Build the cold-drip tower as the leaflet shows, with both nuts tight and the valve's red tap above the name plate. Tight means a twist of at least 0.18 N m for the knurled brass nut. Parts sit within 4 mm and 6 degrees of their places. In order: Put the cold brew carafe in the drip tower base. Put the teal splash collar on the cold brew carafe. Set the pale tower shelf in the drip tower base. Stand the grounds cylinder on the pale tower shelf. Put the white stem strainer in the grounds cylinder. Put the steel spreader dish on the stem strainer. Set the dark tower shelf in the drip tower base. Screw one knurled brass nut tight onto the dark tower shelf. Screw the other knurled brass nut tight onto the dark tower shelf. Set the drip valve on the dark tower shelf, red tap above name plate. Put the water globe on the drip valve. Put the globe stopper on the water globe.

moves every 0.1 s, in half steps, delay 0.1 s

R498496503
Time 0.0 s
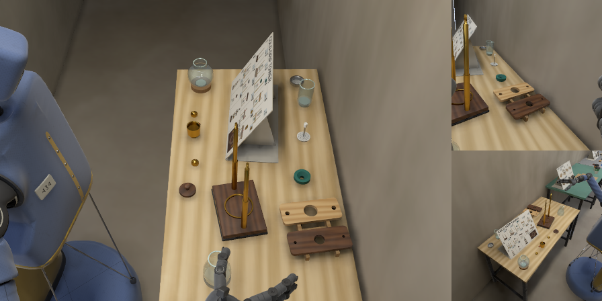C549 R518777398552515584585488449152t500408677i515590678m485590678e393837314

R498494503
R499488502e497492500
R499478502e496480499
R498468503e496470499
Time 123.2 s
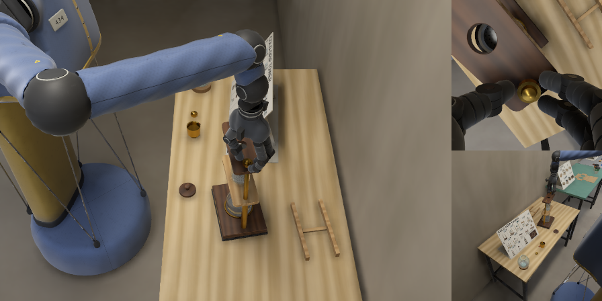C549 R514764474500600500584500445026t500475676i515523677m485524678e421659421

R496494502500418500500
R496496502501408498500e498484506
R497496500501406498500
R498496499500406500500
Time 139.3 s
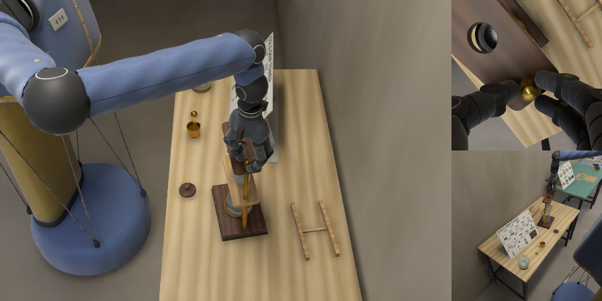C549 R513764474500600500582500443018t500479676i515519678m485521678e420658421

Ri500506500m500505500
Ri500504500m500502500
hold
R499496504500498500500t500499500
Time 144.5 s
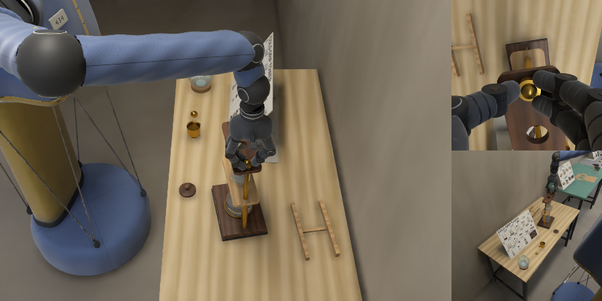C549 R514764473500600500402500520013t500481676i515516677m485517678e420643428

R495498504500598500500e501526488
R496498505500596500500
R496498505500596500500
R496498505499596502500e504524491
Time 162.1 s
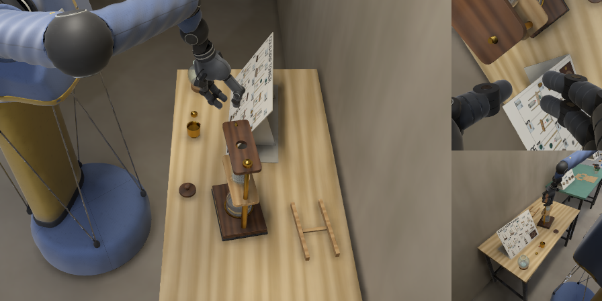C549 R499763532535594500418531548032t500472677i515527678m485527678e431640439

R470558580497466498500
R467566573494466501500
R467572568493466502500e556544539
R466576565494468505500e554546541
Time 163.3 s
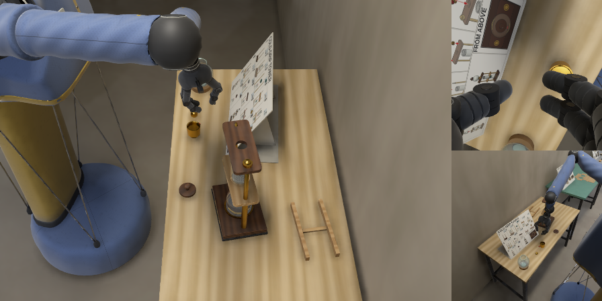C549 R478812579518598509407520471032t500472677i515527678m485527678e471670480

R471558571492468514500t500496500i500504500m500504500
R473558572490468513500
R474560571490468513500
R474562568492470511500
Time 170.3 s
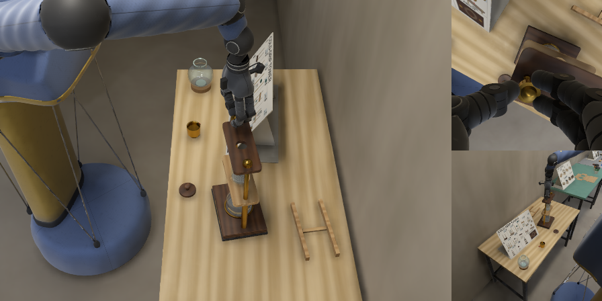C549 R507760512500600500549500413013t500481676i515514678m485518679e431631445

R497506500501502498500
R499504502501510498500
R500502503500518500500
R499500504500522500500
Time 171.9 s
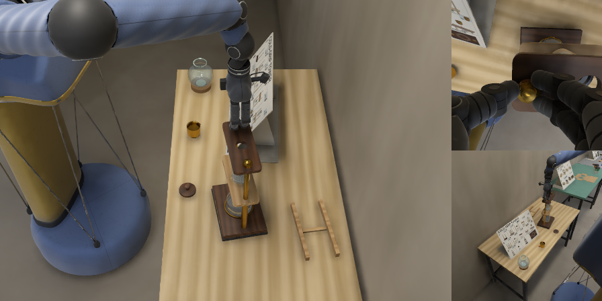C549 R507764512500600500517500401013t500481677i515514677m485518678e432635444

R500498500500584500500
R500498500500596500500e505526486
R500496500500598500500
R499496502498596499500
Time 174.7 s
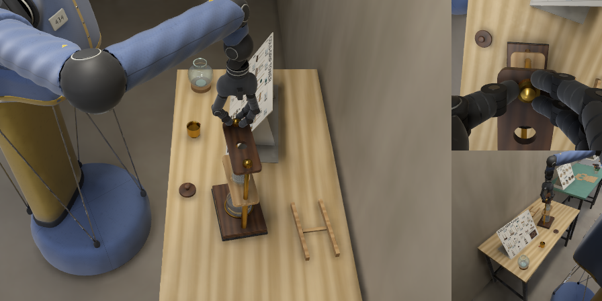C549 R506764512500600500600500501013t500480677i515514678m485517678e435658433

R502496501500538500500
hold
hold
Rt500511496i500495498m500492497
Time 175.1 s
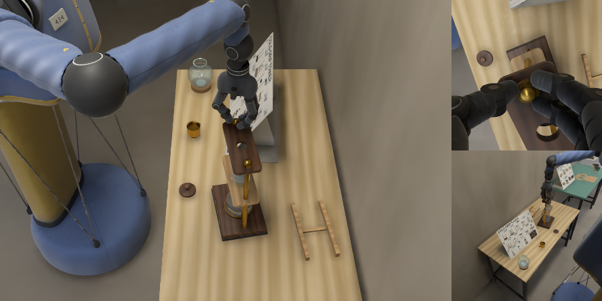C549 R506764513500600500597500475013t500480677i515513677m485517678e435659432

Rt500504498i500498499m500497499e498488503
R500494500t500499500i500501500m500501500
Rt500498500i500502500m500502500e498488503
Rt500498500i500504500m500504500
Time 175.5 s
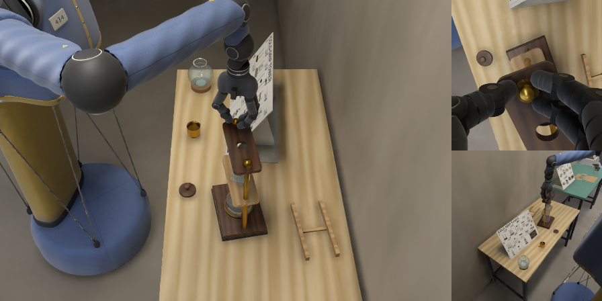C549 R506764512500600500597500475016t500477677i515514678m485518678e435657433

Rt500497500i500505500m500505500
Rt500496499i500510500m500506500
Ri500508500m500504500
Rt500499499
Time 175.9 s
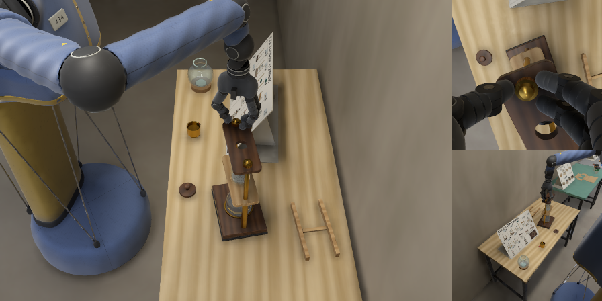C549 R506764512500600500597500475026t500474677i515521678m485523678e435656433

Rt500501500
R498498503500496500500
R496498502500468500500e497480508
R496496502500432500500
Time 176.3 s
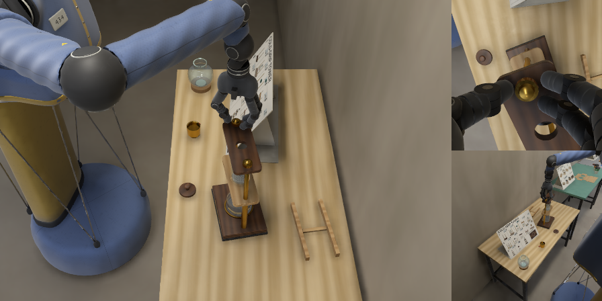C549 R506764512500600500598500479028t500474676i515525678m485524678e435656433

R496494502500414500500e496482505
R497496500500410500500
R499496502501408498500e495486504
R499498502501406498500
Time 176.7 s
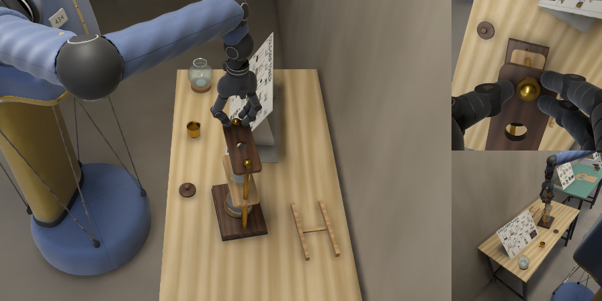C549 R506764512500600500590500543028t500474677i515525678m485524678e434651435

R499496502500406500500e498484506
R499498502500406500500
R502498501500406500500e498484506
R502496501501406498500
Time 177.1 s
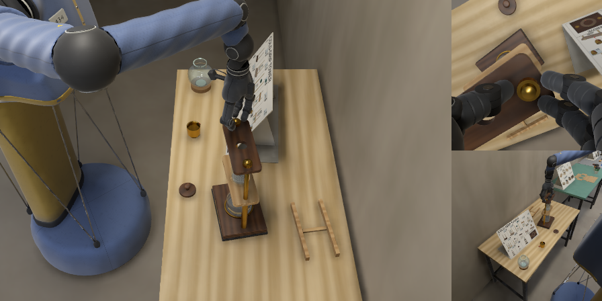C549 R506764512500600500539500592028t500474677i515525678m485524678e433647437

R500496503501406498500e497484508
R499498502500408500500
R500496503498410499500
R500496503501412498500
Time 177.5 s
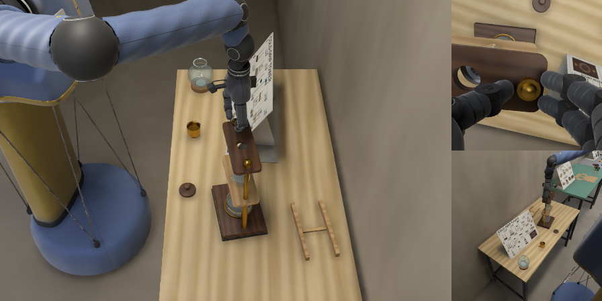C549 R507764511500600500469500595028t500474677i515525678m485524678e433642439

R499498504500412500500
R499498504500408500500
R499496504501406498500
R499496504501406498500
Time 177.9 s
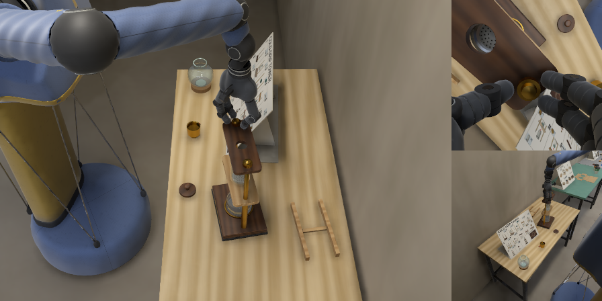C549 R507764512500600500415500553028t500474677i515525678m485524678e433640441

R498496503500406500500e500482513
R499498504500406500500
R499496504501408498500e499480512
R499496504501408498500
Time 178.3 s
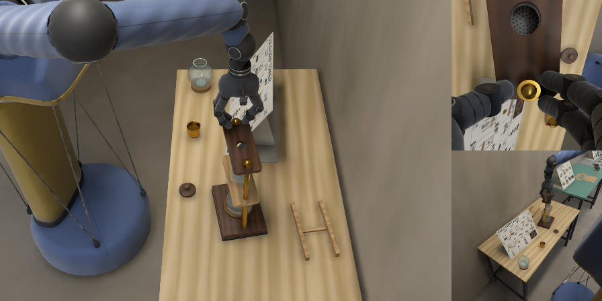C549 R507764512499600500401499483028t500474677i515525678m485524678e432636443

R498496503501406498500
R496498505501406498500e498482516
R496498502500406500500
R496496505500406500500
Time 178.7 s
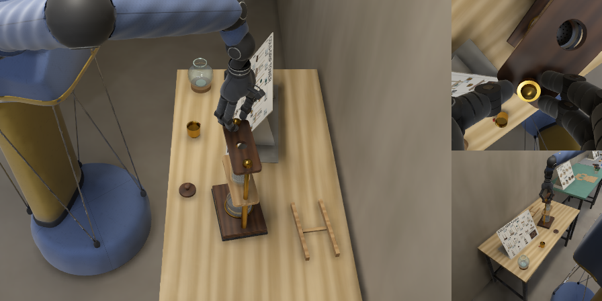C549 R507764512500600500444500417028t500474677i515525678m485524678e432629448

R496496505501404498500e498478516
R498496503501402498500
R496498502501402498500
R496500502500402500500t500502500i500498500m500498500e498480519
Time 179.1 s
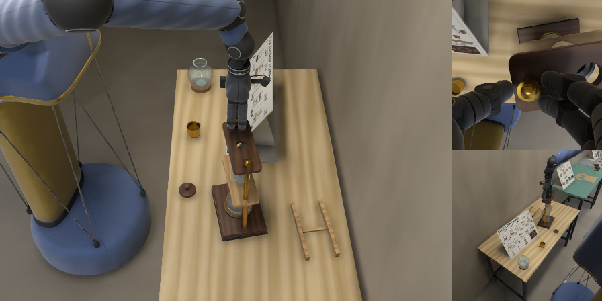C549 R507764512500600500506500400028t500474677i515525678m485524678e431625451

R496500502500402500500t500505500i500496500m500495500
R496500502501402498500e499478522
R497498500501428498500t500505500i500496500m500495500
R498496503500470500500t500500501i500496500m500495500
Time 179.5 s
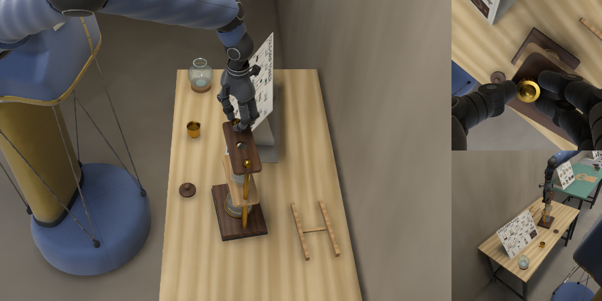C549 R506764512500600500574500433020t500478677i515521678m485520678e430618456

R499498502500520500500t500499500i500496500m500500501e506526482
R500498503500566500500t500499500i500496501m500501500
R500498503500592500500i500496500m500500499
R500496503499598502500i500495500
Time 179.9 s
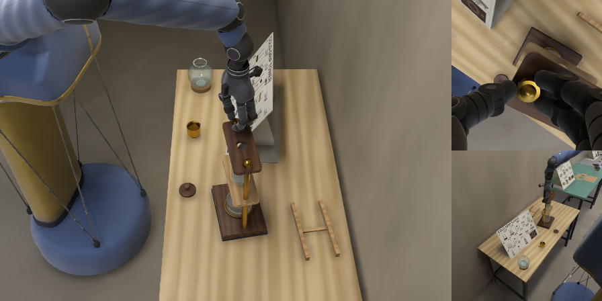C549 R506764512500600500551500414019t500477677i515517678m485520679e430622453

R499498504499598502500i500494500
R499498504497596500500t500505498i500498499m500497499e508528483
R498498503497594500500t500510496i500495497m500493498
R496498505500594500500t500514495i500492496m500489497e506526482
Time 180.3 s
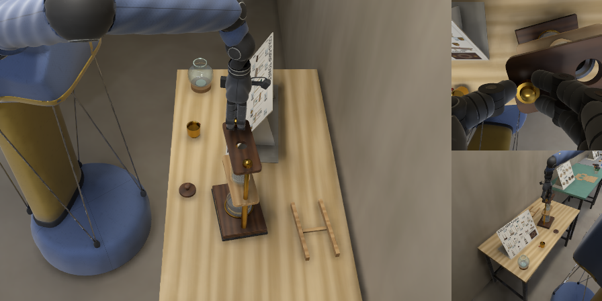C549 R507764512500600500470500405016t500479676i515514678m485520678e432629447

R498498503500594500500
R498496503499594502500t500511496m500489496
R496496505499594502500i500492497e503528482
R496498505500594500500m500489496
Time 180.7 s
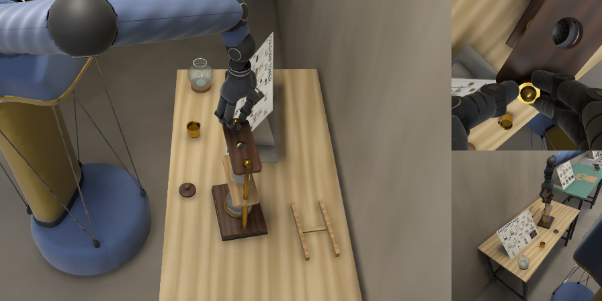C549 R507764512500600500419500441014t500480676i515514678m485520678e432633444

R496496505498594499500e504526485
R499496504497594500500
R499498504499594502500e506524489
R499496504500594500500
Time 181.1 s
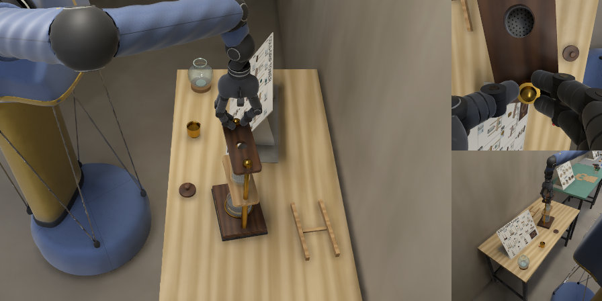C549 R507764511500600500400500509014t500480676i515514677m485520678e433638441

R499496504500594500500
R499496504500594500500e504524488
R501496506500594500500
R501496506498594499500e504522491
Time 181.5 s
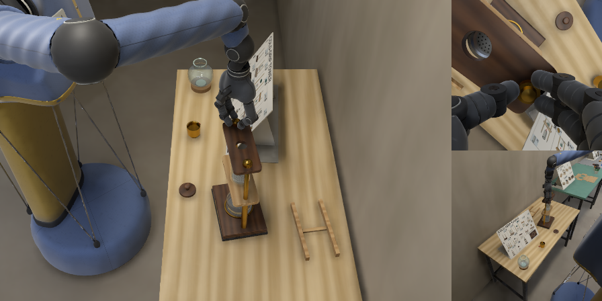C549 R506764511500600500431500573014t500480676i515514678m485520678e433643438

R501496506498594499500
R499496504500594500500e502522491
R500496503500594500500
R502496504500594500500e503520492
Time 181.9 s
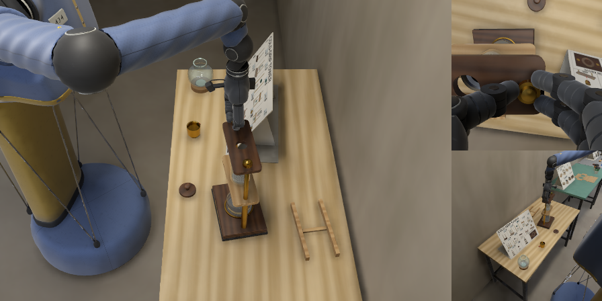C549 R506764511500600500497500600014t500480676i515514678m485520678e433647436

R502496504500594500500
R500496503500594500500
R502496501500594500500e504518495
R502496501497596500500
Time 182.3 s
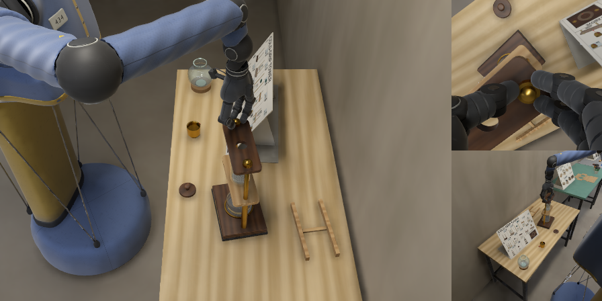C549 R506764512500600500564500577014t500480676i515514678m485520678e434652434

R500496503497596500500
R502496501500594500500e502522491
R500496500500594500500
R499496502498594499500e502516494
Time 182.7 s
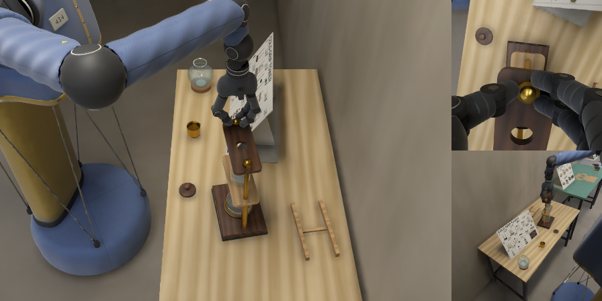C549 R506764513500600500599500515014t500480676i515514678m485519678e435655434

R499496502498568499500
R497496500500530500500
hold
hold
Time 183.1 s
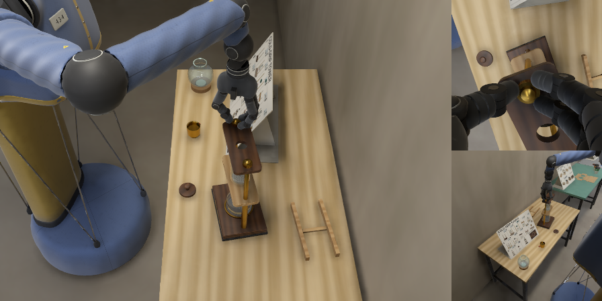C549 R506764513500600501597500475014t500480676i515514678m485519678e435658433

Rt500508497i500495498m500492497
Rt500502499i500498499m500498499e498488503
Rt500499500i500501500m500501500
Rt500498500i500502500m500502500e498490503
Rt500497500i500503500m500503500
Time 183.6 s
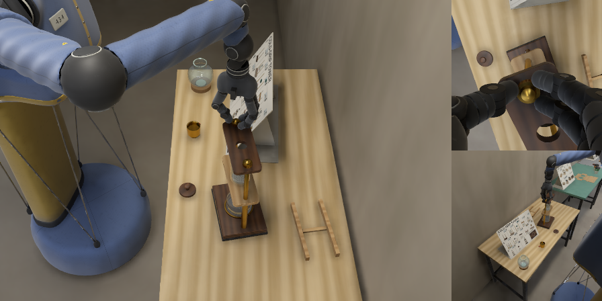C549 R506764513500600500597500475016t500479676i515515678m485521678e435656433

Rt500496500i500504500m500504500
Rm500503500
Rt500499500i500502499m500501500
R498496503500492500500e499494502
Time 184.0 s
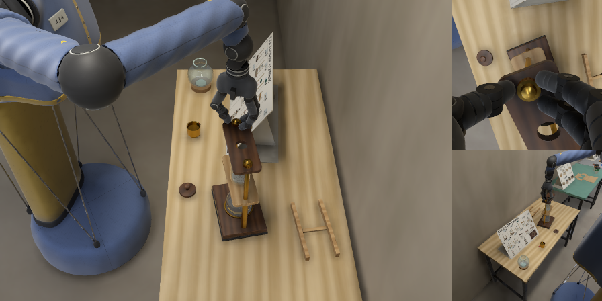C549 R506764512500600500597500475024t500475676i515519678m485524678e434655434

R498496503500460500500e497478508
R499494502498428499500i500499500
R499494502498412499500e498482506
R499496502500408500500i500503500
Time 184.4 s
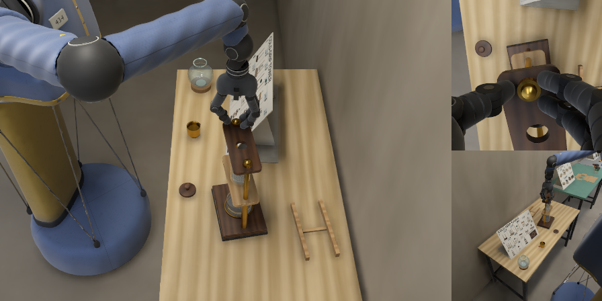C549 R506764512500600500600500504025t500475676i515520677m485524678e434651435

R500496500500408500500t500499500e496486505
R500498500501406498500i500504500
R499498502500406500500i500503501e496484505
R499496502500406500500
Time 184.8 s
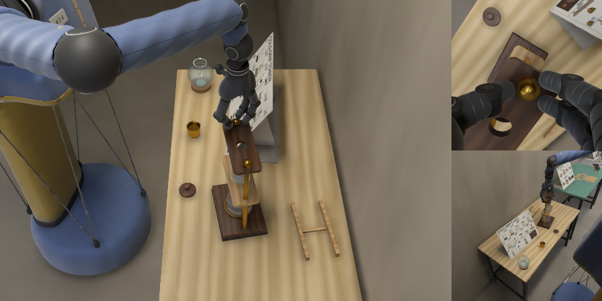C549 R506764512500600500573500569026t500475676i515523677m485524678e433647436

R500496503500406500500e498482509
R500498503500406500500
R500496503500406500500e498484509
R500496503500408500500
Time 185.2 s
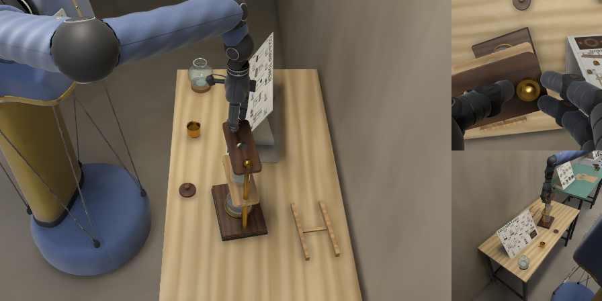C549 R506764512500600500509500600028t500474676i515525678m485524678e433643439

R500496503501410498500e500502500
R500498503501412498500
R499498502500412500500
R499496504500408500500e502482514
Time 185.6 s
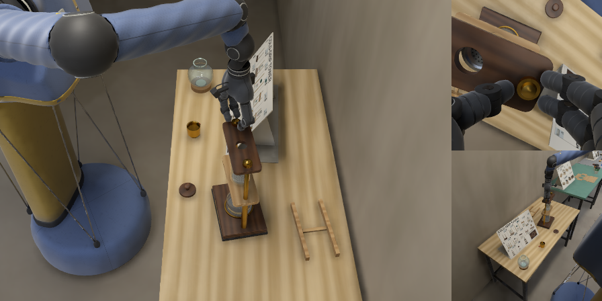C549 R507764511500600500443500582028t500474676i515525678m485524678e432641440

R500496507500406500500
R499496504501406498500e499480512
R498498503501406498500
R498498503501406498500
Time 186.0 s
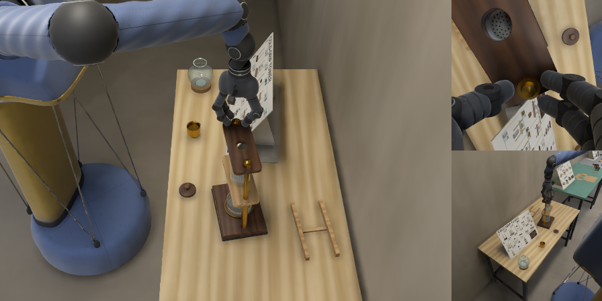C549 R507764512500600500403500525028t500474676i515525678m485524678e432636443

R498498503500406500500e501482516
R499496504500406500500
R498496506501406498500e498478516
R496498505501406498500
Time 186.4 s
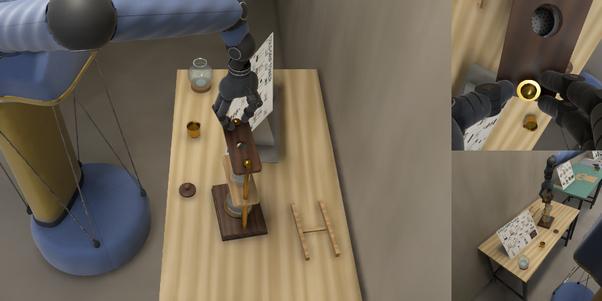C549 R507764512500600500411500454028t500474676i515525678m485524678e432631446

R496496502500404500500
R498496503500402500500e498478519
R498498503501402498500
R495498504501402498500e497478518
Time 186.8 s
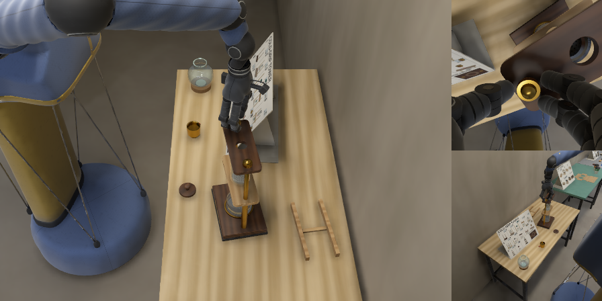C549 R507764512500600500465500406028t500474676i515525678m485524678e431625451

R496498502501402498500
R498498503500402500500t500504500i500495500m500495500
R498498503500402500500e499478524
R496498502500406500500i500494500m500495500
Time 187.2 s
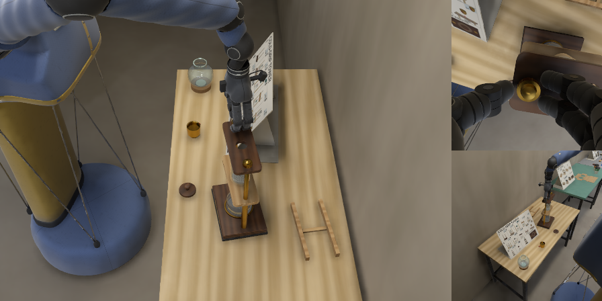C549 R506764513500600500539500408026t500475676i515524678m485524678e431620455

R496498502500440500500t500504501i500494500m500495500
R499496502501484498500t500499500i500494500m500495500
R499498502500534500500i500494500m500500499e505528474
R500498503500576500500t500504499i500497499m500497499
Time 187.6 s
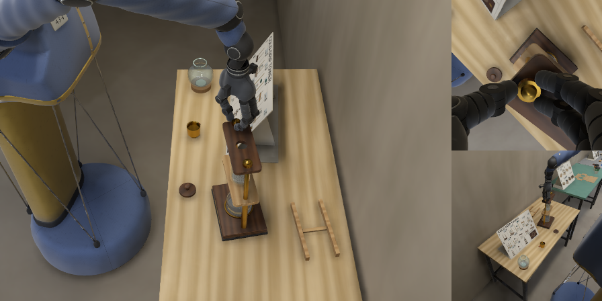C549 R506764512500600500573500431018t500478677i515517679m485518679e430618456

R500500503500596500500t500510497i500494497m500493497
R498498503499600502500t500515495i500492496m500489496e508530479
R498498503499600502500t500513495
R499498504497598500500t500513495
